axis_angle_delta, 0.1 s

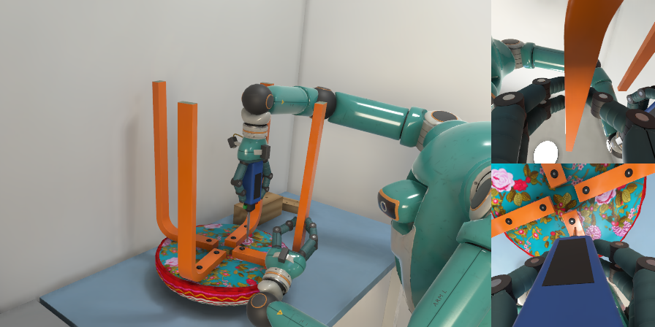R 499 -35 255, 0 1 -100, -54 -84 -1, 36, tips 0 -25 145, 12 27 146, -12 28 146. L 365 7 210, -24 -85 47, 97 -25 4, 13, tips 0 17 145, 12 -13 146, -12 -13 146. Base. Camera 364 1021 663, 13 -95 -30, -98 -16 7

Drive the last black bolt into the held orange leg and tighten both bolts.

right position: 0.9 -0.3 -0.9; rotation: 0.01 0.00 -1.00 0.8; gripper: 2.0; thumb: 0.0 2.9 -1.2; index: 0.0 -2.3 -0.7; middle: 0.0 -2.5 -0.8
left position: 0.0 0.0 0.0; rotation: -0.90 0.21 -0.38 0.1; gripper: 0.0; thumb: 0.0 -2.6 -1.2; index: 0.0 2.2 -1.1; middle: 0.0 2.4 -1.2
base: 0.0 0.0 0.0
